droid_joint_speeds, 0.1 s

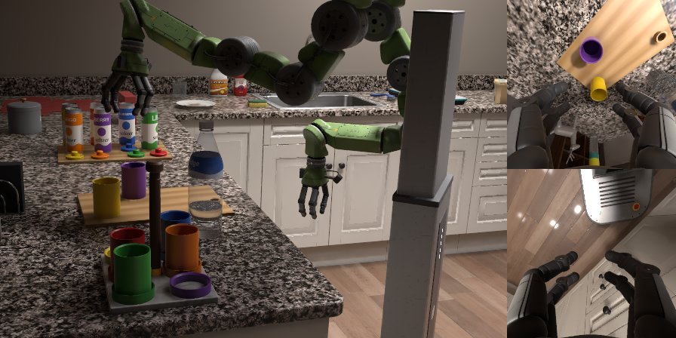R joints 0 -34 5 117 146 107 63, 246 -200 809, 0 0 -100, 12 99 0, 40, tips 18 -28 147, 18 28 146, -18 28 146, -18 -28 146. L joints 2 33 63 18 48 -149 52, 630 266 1169, 0 21 -98, -100 4 1, 69, tips 19 43 146, 18 -42 146, -18 -43 147, -18 43 147. Torso joints 825. Base. Camera -341 1667 1471, 38 -89 -26, -92 -40 3

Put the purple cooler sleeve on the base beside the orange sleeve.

[0.01, 0.01, 0.00, -0.01, 0.00, 0.00, -0.01, 0.68, 0.000, 0.000, 0.000, 0.000, 0.000, 0.000, 0.000, 0.000, 0.000, 0.000, 0.000, 0.000, -0.21, -0.31, -0.49, 0.44, -0.60, 0.65, -0.30, 0.45, 0.000, 0.000, 0.000, 0.000, 0.000, 0.000, 0.000, 0.000, 0.000, 0.000, 0.000, 0.000, 0.000, 0.000, 0.000, 0.00]
